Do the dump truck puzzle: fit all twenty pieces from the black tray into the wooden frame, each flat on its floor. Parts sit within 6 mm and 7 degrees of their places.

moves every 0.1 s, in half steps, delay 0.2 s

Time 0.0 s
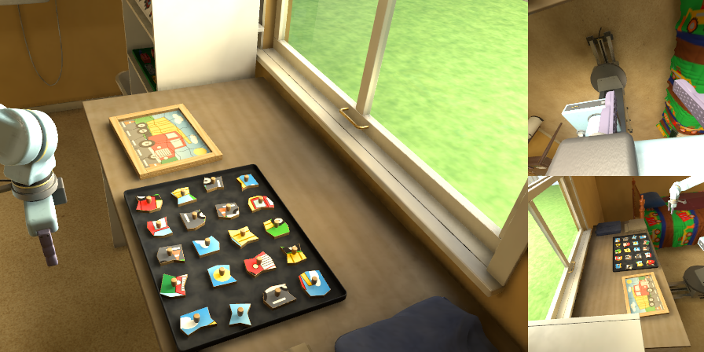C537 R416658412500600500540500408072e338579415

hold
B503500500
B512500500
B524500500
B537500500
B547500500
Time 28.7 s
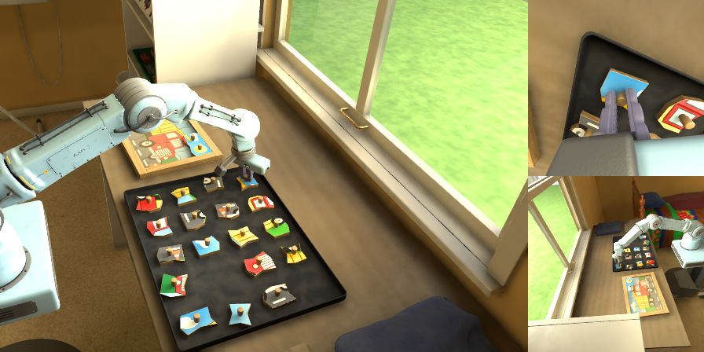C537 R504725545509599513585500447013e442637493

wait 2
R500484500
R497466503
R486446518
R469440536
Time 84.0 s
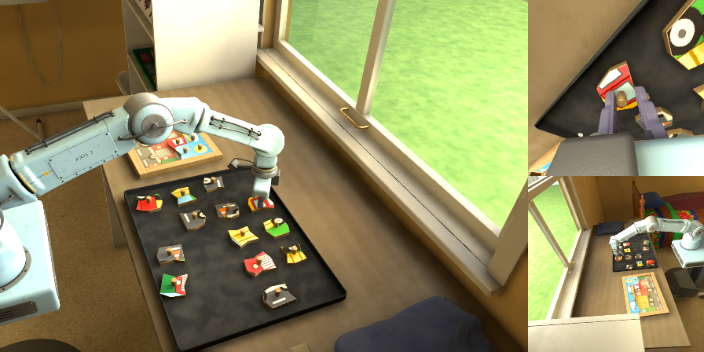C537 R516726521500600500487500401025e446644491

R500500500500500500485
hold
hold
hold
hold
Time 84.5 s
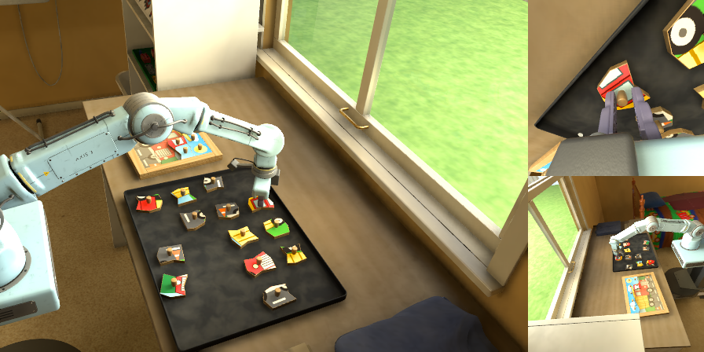C537 R516726521500600500487500401015e446644491

hold
R500500500500500500496
hold
hold
hold
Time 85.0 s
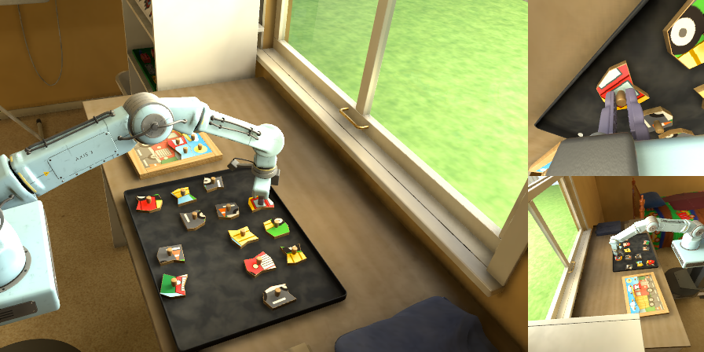C537 R516726521500600500487500401013e446644491

hold
R500482500
R497460503500502500500
R481440521500506500500
R462436540498514499500
R448452557498526499500
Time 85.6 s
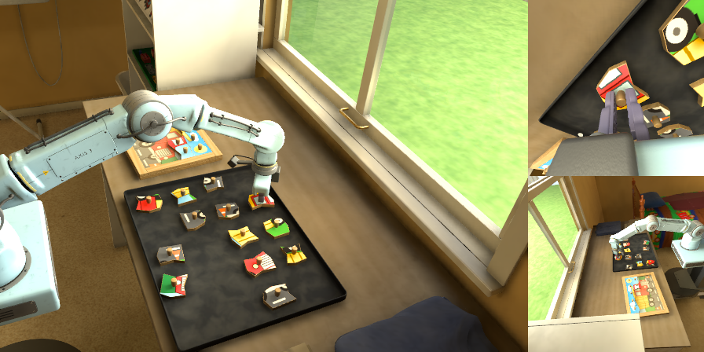C537 R516721522500600500486500401013e445641491

R441474565500534500500
R441492565499538502500
R439496566499538502500
R439500566500538500500
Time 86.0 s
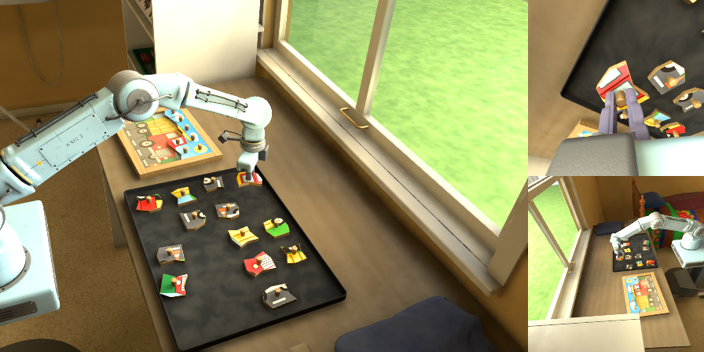C537 R506711533501600500469500405013e436632498

R439500566502538501500
R439500566502538501500
R441500565500538500500
R439500566500540500500
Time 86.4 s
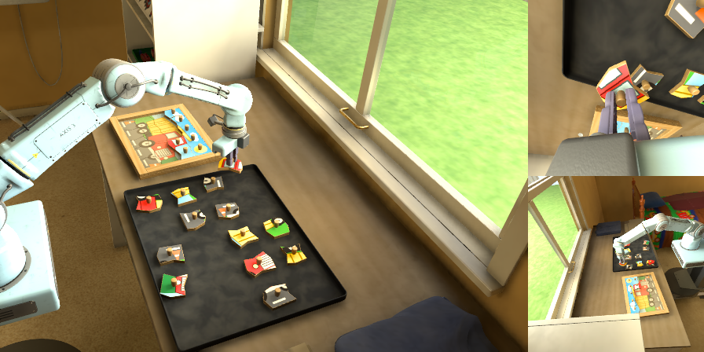C537 R492711548500600500443500418013e427630507

R439500566500540500500
R439500564500538500500
R439500564500538500500
R439500564502538501500
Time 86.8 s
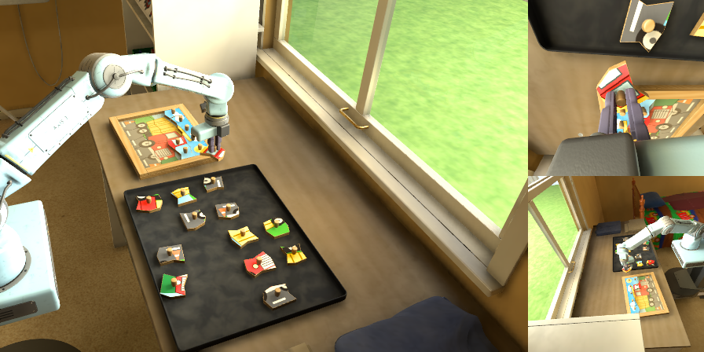C537 R479711562500600500421500438013e417631516

R439500564502538501500
R439500564500538500500
R439502566500538500500
R436504568500538500500
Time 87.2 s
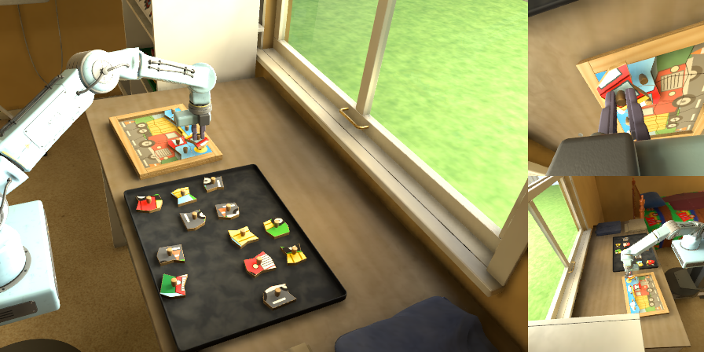C537 R466711576500600501407500464013e408634524

R436508568500536500500
R442518561500524500500
R455526548500512500500
R471530531
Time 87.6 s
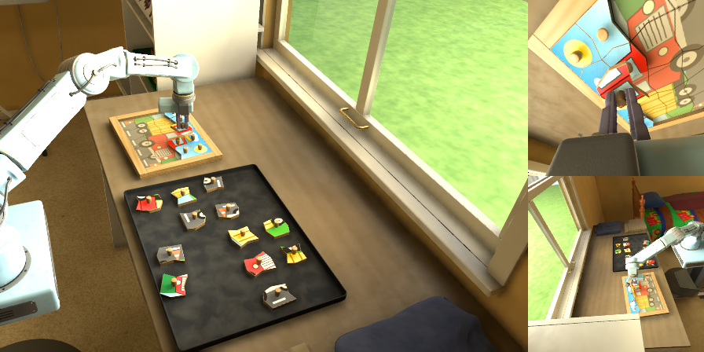C537 R451712591500600500400500491013e399641531

R487526515
R499516504
R499508502
hold
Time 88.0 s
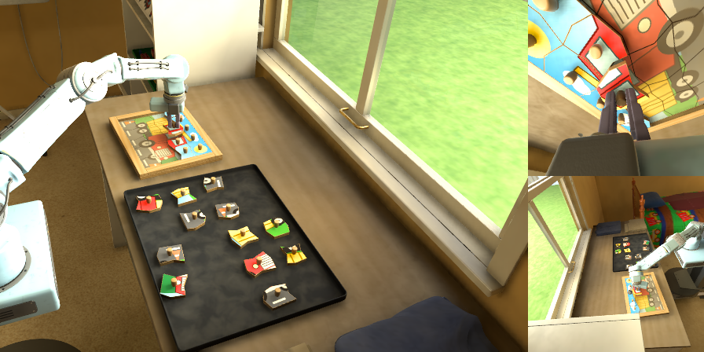C537 R445717598501600500400501497013e397649534

R500500500
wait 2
R498500499
R494502500
R489504501
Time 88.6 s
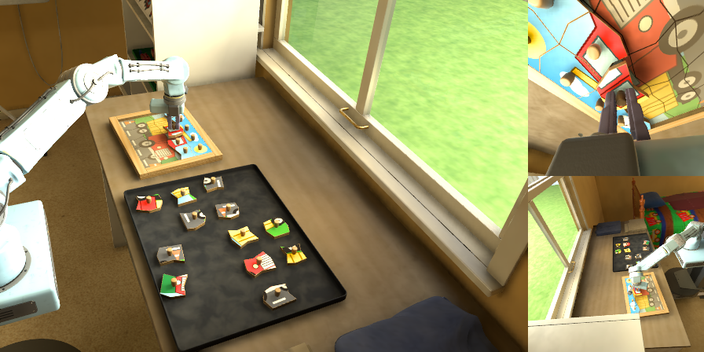C537 R445719599500600500400500497013e397649534

R492506499
R496508499
R500510500
R500512500
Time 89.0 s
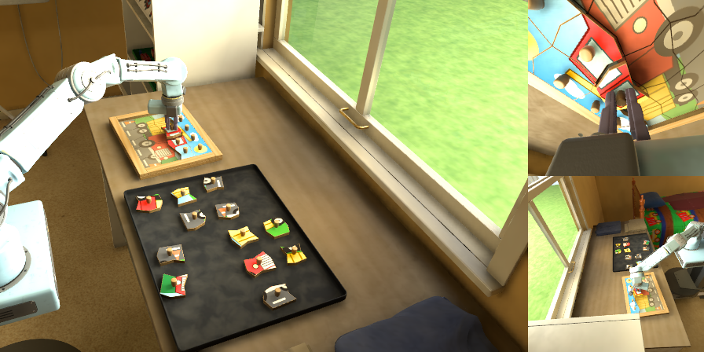C537 R443720599500600500400500497013e396649535

R503510499
R504508499
R507508498
R504506499
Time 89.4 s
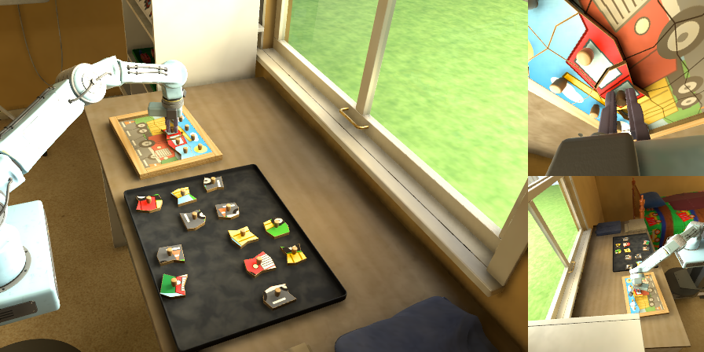C537 R443722599501600500400501497013e396650535

R500504500
hold
hold
R500502500500500500512
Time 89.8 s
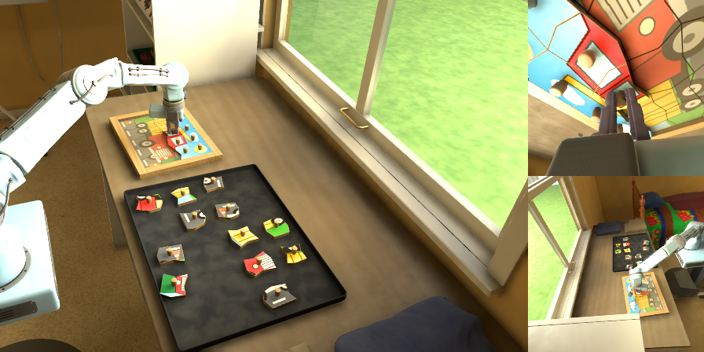C537 R444723598500600500400500497013e396651535

hold
hold
hold
R500498500
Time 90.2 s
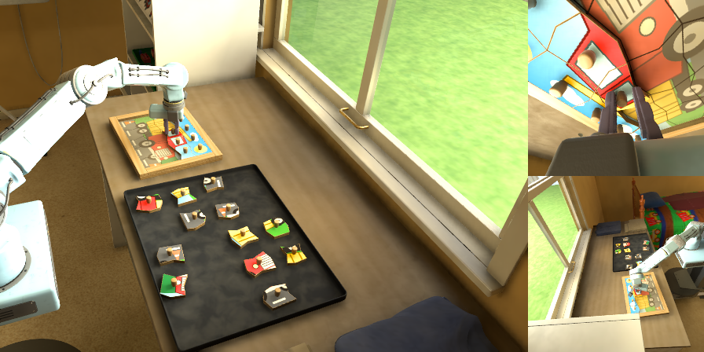C537 R444723598500600500400500497025e396651535

R502494501
R504486499
R504474499
R504464495
